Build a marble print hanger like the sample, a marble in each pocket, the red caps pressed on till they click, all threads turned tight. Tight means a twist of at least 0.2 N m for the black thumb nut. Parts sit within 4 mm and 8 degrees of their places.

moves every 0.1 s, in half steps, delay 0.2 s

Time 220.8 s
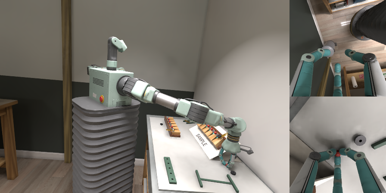C512 R632636450500600500408500462010t500487646i511507647m488506646e568557427 L448593636500600500532500405044t500530647i526485647m474485647e377536635

R497468501
hold
hold
R498496499
hold
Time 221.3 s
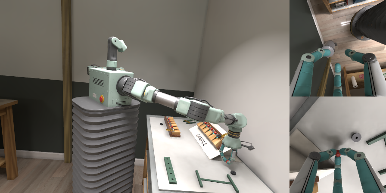C512 R632630450501600500408501462010t500487646i512507647m488507646e567555426 L448593636500600500532500405044t500530647i526485647m474485647e377536635

hold
R487462506500502500500
R470428514500506500500
R434410531500510500500
R399420549500514500500
R371446564500514500500
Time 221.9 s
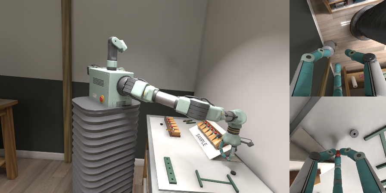C512 R629622452501600500407500464010t500487646i512507647m488507646e565551422 L448593636500600500532500405044t500530647i526485647m474485647e377536635

R359470575499514502500
R359488590499514502500
R369496603499516502500
R384500620499516502500t500505498m506496497e526508529
R400500633501514503500e543522559
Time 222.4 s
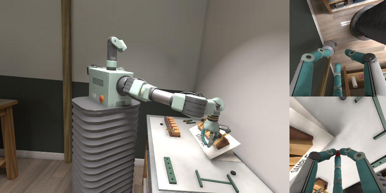C512 R604615466501600499404501473010t500487646i512507647m488507646e559547413 L448593636500600500532500405044t500530647i526485647m474485647e378536635

R415498643502514501500e557528585
R428498649502514501500
R439498653500516500500
R447498656500516500500
R453496660500516500500
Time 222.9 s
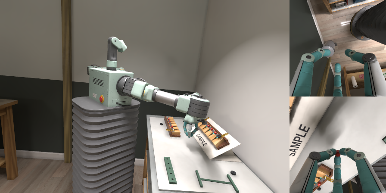C512 R585616494500600499401500483010t500487647i512507647m488506646e567551424 L448594636500600500532500405044t500530647i526485647m474485647e378536635

R460496662500514500500
R464498663500514500500
R465498661500514500500
R466498659502514501500
R467498655502514501500
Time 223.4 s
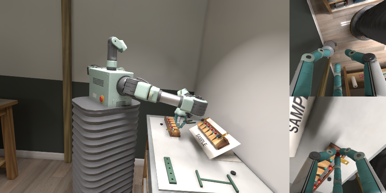C512 R576616528500600498400500494010t500487647i512507647m488506646e578558456 L448594636500600500532500405044t500530647i526485647m474485647e377536635

R469500644500514500500
R474504626500512500500
R480512594501508498500
R487518561501506498500
R493518529
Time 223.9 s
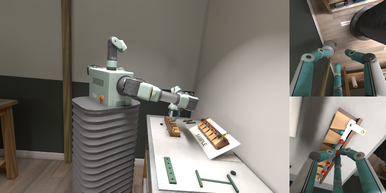C512 R569616559499600497400500504010t500487647i512507647m488506646e577560488 L448594636500600500532500405044t500530647i526485647m474485647e377536635

R498512511
hold
R499500497
hold
Rt500506497i493494496m506498497
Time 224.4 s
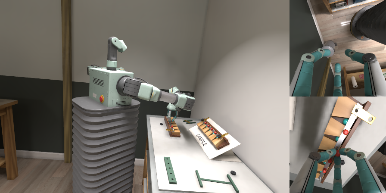C512 R568619566500600498400500506010t500487647i512507647m488506646e575562497 L448594636500600500532500405044t500530647i526485647m474485647e377536635

hold
hold
hold
R500498496
R502498494
hold
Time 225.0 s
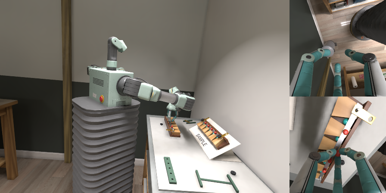C512 R568619566500600498400500506010t500487646i512506647m488507646e575563496 L448594636500600500532500405044t500530647i526485647m474485647e377536635

R502498494
Ri492495496m505496498
hold
R499498497
hold
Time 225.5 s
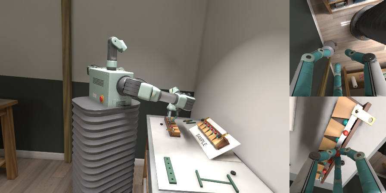C512 R569619565500600498400500506010t500487646i512506647m488507646e575563496 L448594636500600500532500405044t500530647i526485647m474485647e377536635

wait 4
R499500497
R501504498502500501500
R501508498
R504510498501500503500
R504512498501500503500
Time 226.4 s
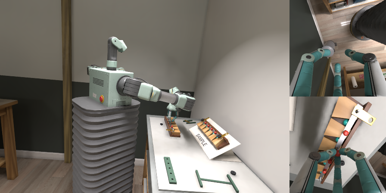C512 R569620565500600498400500506010t500487646i512506647m488507647e575563496 L448594636500600500532500405044t500530647i526485647m474485647e377536635

R504512498
R501512498502500501500
R499512497
R499512497
R499512497
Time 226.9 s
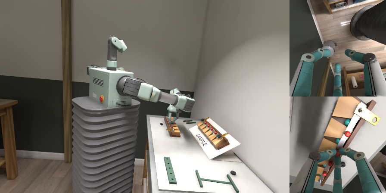C512 R569623565498600498400499506010t500487646i512506647m488506647e575565496 L448594636500600500532500405044t500530647i526485647m474485647e377536635

R499510497
Ri492496496m506496497
R499502497
hold
hold
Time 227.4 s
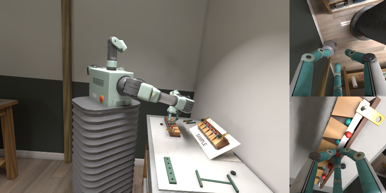C512 R569625565498600499400498506010t500487646i512506647m488506647e574566496 L448594636500600500532500405044t500530647i526485647m474485647e377536635

hold
Rt500503499i496497498m504498498
Rt500501500i499499500m501500500
Rt500499500i501501500m499501500
Rt500498500i502501500m498501500
Rt500496499i503502499m497502499
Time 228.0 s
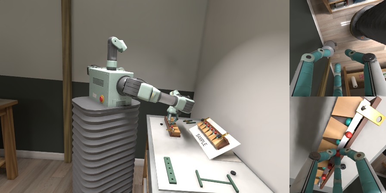C512 R569626565498600499400499506011t500487647i512507647m487506647e574567496 L448594636500600500532500405044t500530647i526485647m474485647e377536635

Rt500494500i506503500m495503500
Ri505502500
Rm497502500
Ri501500500m499501500
hold
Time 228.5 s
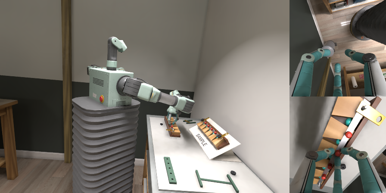C512 R569626565498600499400498506024t500480647i517510647m482510647e574567496 L448594636500600500532500405044t500530647i526485647m474485647e377536635

R499496497
R499492497
R499488497501500498500
R499484497
R499482497504500498500
R498482496
R499486497
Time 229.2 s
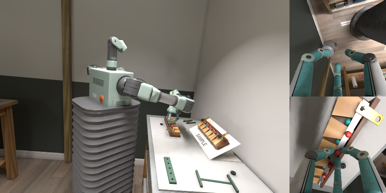C512 R569624565499600499400499506025t500480647i518510647m482510647e574566495 L448594636500600500532500405044t500530647i526485647m474485647e377536635

R499490497
hold
Rt500501500i498499500m501500500
Rt500505500i495497500m504498500
Ri495497500
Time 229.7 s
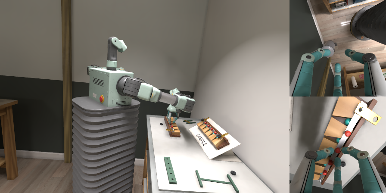C512 R569622565500600500400500506025t500480647i518510647m482510647e575565495 L448594636500600500532500405044t500530647i526485647m474485647e377536635

Rt500505500i494497499m504498500
Rt500505500i494497499m505498500
Rt500505500i495497500m504498500
Rt500505500i496498500m504497500
Rt500505500i496497500m505497500
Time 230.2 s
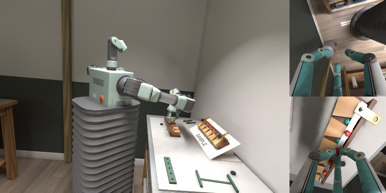C512 R569622565499600500400499506011t500487647i511506647m487508647e575565495 L448594636500600500532500405044t500530647i526485647m474485647e377536635

Rt500505500i495497500
Rt500505500i495497500m505497500
Rm505497500
R499500497t500504498i495497497m505497498
R499506497t500506497i493496496m506496496
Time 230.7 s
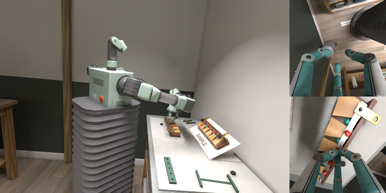C512 R569622565499600500400499506000t500492648i506504648m492505648e575565495 L448594636500600500532500405044t500530647i526485647m474485647e377536635

R499510497m506497496
R499512497t500506497i493496496m506496496
R499514497t500509496i490494494m509495495
R499518497
R499522497
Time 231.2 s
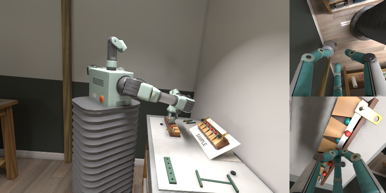C512 R569623566500600500400500506000t500493647i506504648m493504647e575565495 L448594636500600500532500405044t500530647i526485647m474485647e377536635

R500526496i489493494
R498530496
R498534496t500509496i488492493m510493494
R498536496t500509495i487491492m511492493
R499542497t500510495i485491491m512492492
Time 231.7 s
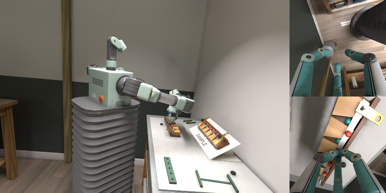C512 R569624566500600501400500506000t500494647i507505648m493505647e574566495 L448593636500600500532500405044t500530647i526485647m474485647e378536635

R499546497t500511494i484490490m513491491
R501500498499500502500t500512494i483489490m515490491
Rt500513494i482489489m516489490
Rt500514493i481488488m517489489
Ri480487486m518488488
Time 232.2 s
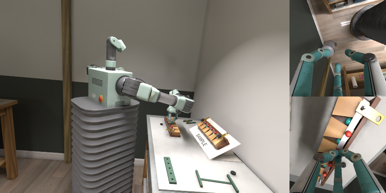C512 R569624566500600500400500506000t500494647i507505648m493505648e574566495 L448594636500600500532500405045t500530647i526485647m474485647e378536635

Rt500515491i479486485m518487486
Rt500516491i478486484m519487486
R501492491t500514491i479487485m518488486
R504464479500498500500t500503496i491494492m507494493
R513444451t500487499i507503497m492503498
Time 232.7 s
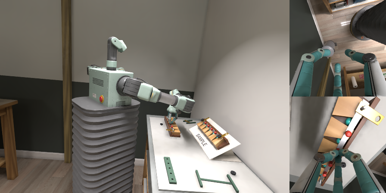C512 R569624566500600501400500506000t500494647i507505648m493506648e575566495 L448594636500600500532500405045t500530647i526485647m474485647e377536635

R527436410500498500500t500485499i515508498m485508499
R538456372500498500500t500482501i516509500m484509501
R547478350500498500500
R549490343500496500500
R549498343m498501500
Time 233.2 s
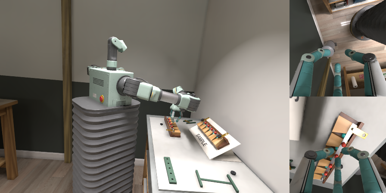C512 R575615548500600501400500505031t500476646i520512646m479512646e579559476 L448593636500600500532500405045t500530647i526485647m474485647e377536635

R549498346499496502500
R549498346
R550498345500496500500
R549498343
R550498345498496499500
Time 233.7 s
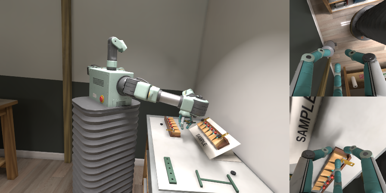C512 R586615515499600501400499502036t500474647i522513646m477513646e576556445 L448594636500600500532500405045t500530647i526485647m474485647e377536635

R552498346
R556500348
R559498350500498500500
R561498351500496500500
R565498352
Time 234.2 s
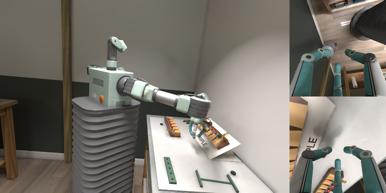C512 R598615483499600500400499500036t500474647i522513646m477513646e565550421 L448593636500600500532500405045t500530647i526485647m474485647e377536635

R568498354500496500500
R577498359
R585498365498496499500
R595502375
R596510388498496499500
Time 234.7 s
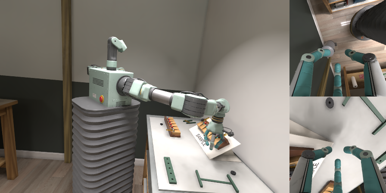C512 R612615456499600501400499498036t500474647i522513646m477513646e558546412 L448593636500600500532500405045t500530647i526485647m474485647e378536635

R589526407
R572540430
R545550456499498497500
R521546478
R505532492
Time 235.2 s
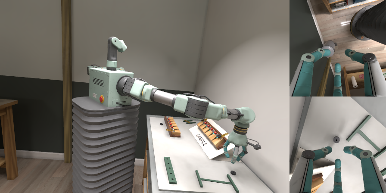C512 R630620435499600501400499496036t500474647i522513646m477513646e562549417 L448593636500600500532500405045t500530647i526485647m474485647e378536635

hold
hold
hold
R499498502
hold
hold
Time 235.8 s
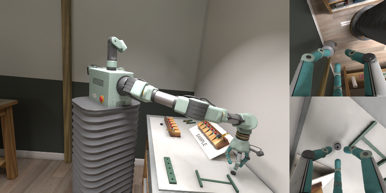C512 R632625433500600500400500496036t500474647i522513646m477513646e564552421 L448593636500600500532500405045t500530647i526485647m474485647e377536635

R497526501
R494552501
R494564501
R496554500498500499500t500504500i497498500m503498500
R497532501t500505500m504498500
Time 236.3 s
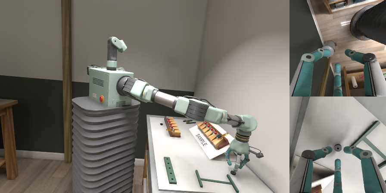C512 R632629433500600500400500496036t500474647i522513646m477513646e565554422 L448593636500600500532500405045t500530647i526485647m474485647e378536635

Rt500505500i496498500m504498500
Rt500505500i496498500m504498500
Rt500505500i496498500m504497500
Rt500505500i496498500m504497500
Rt500505500i496497500m504497500
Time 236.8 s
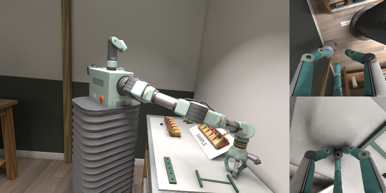C512 R632637434500600500400500496026t500480647i519511646m481511647e565557423 L448593636500600500532500405045t500530647i526485647m474485647e378536635

Rt500503499i497498499m503498499
Rt500507496i491494495m510495495
Rt500512493i485491491m516491491
R498496499t500513493i484490490m516491490
R498486499t500512494
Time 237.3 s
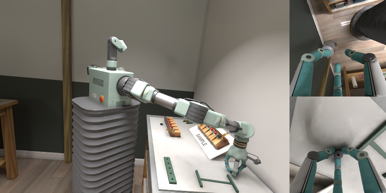C512 R632637434500600500400500496020t500484647i516510647m484509647e565557423 L448593636500600500532500405045t500530647i526485647m474485647e378536635

R494474501500498500500
R478454512500488500500m515493492
R457442529500472500500
R426442552500450500500
R399452571500432500500
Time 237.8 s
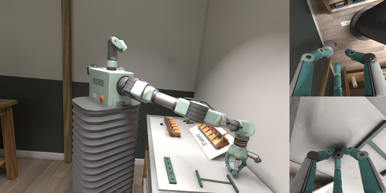C512 R632634434500600500400500494018t500484646i516510646m485508646e565555422 L448593636500600500532500405045t500530647i526485647m474485647e378536635

R382464590502418501500
R376472603502410501500
R379478617501406503500
R384480625501404503500
R391482632501404503500
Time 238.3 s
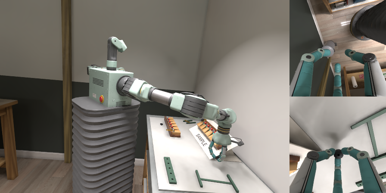C512 R613625449501600500414500449018t500484646i516510646m485509646e556546410 L448593636500600500532500405045t500530647i526485647m474485647e378536635

R396484635502406501500
R399486637502406501500e543526552
R404486638502406501500e553528572
R407486640500406500500
R410486642500406500500
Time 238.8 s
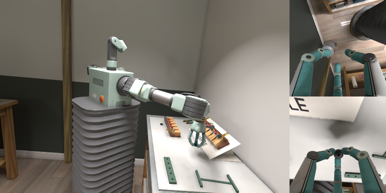C512 R588621479500600500473500404018t500484646i516510646m485509646e562550417 L448593636500600500532500405045t500530647i526485647m474485647e378536635

R412488643500406500500
R412488643502406501500
R412488643501406503500
R412488643502406501500
R414488644500406500500
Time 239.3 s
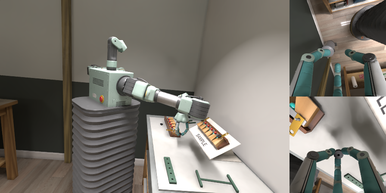C512 R569619509500600500541500409018t500484646i516510646m485509646e575556442 L448594636500600500532500405045t500530647i526485647m474485647e378536635

R415488643500408500500
R421490633500414500500
R428492618502422501500
R441494595502438501500
R453496572502454501500
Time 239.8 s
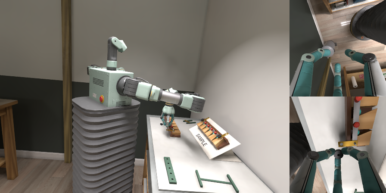C512 R553617536500600499586499449018t500484646i516510646m485509646e579557472 L448594636500600500532500405045t500530647i526485647m474485647e377536635

R471498545502472501500
Rm514494493
hold
hold
hold
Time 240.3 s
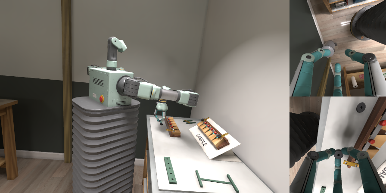C512 R544617552500600500598500479018t500484646i516510646m485509646e578555490 L448594636500600500532500405045t500530647i526485647m474485647e377536635

R499498497 B500501496
B501503489
B501505479
B502508470
B502510460
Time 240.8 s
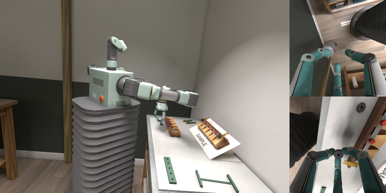C512 R544617550500600500597500477018t500484646i516510646m485509646e577555487 L450593637500600500530500405045t500530647i526485647m474485647e381536638

B503513452
B503514444
B504516438
B504518431
B505520426
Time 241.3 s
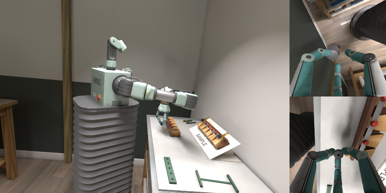C512 R547617540500600500593500463018t500484646i516510646m485509646e571555474 L467594639500600500516500401045t500530647i526485647m474485647e397536650

B505520421
B506521418
B506521416
B506522416
B506521416
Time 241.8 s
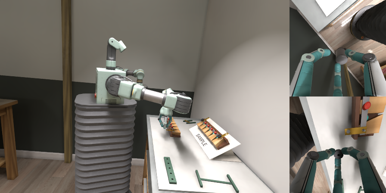C512 R549617519500600500578500437018t500484646i516510646m485509646e549555446 L501594638500600500486500401045t500530647i526485647m474485647e442536670

B505521417
B505521419
Ri483491490 B505520422
B505519427
B504517433
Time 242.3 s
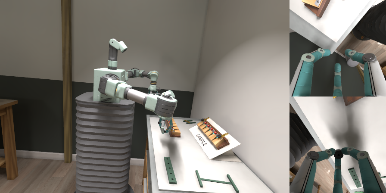C512 R543617498500600500555500417018t500484646i516510646m485509646e522555429 L534594626500600500457500410045t500530647i526485647m474485647e487536674

B504516440
B504514447
B503512454
B502509463
B501507472
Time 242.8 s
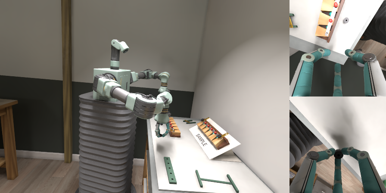C512 R537617485500600500537500407019t500484646i516510646m485509646e504555423 L553594612500600500439500420045t500530647i526485647m474485647e513536670

B501505482
B500502491
hold
hold
hold
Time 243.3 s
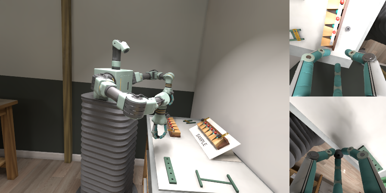C512 R533617480500600500528500404019t500484646i516510646m485509646e494555420 L561594605500600500432500426045t500530647i526485647m474485647e526536666

hold
R516478527
R535460556
R559446593
R575446615
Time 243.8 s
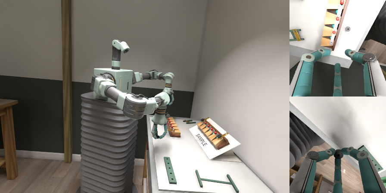C512 R534616482500600500528500404019t500484646i516510646m485509646e498554423 L561594604500600500432500426045t500530647i526485647m474485647e526536666

R583448630
R587450635e592474633
R584452635
R582454631
R575456620
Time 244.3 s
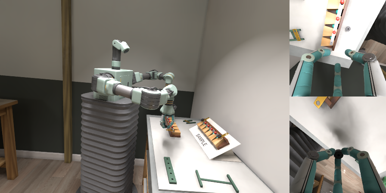C512 R548606504499600500528500404019t500484646i516510646m485509646e514548442 L561594605500600500432500426045t500530647i526485647m474485647e526536666

R566462607499500497500
R553472587t501511495
R542480568
R524488540
hold
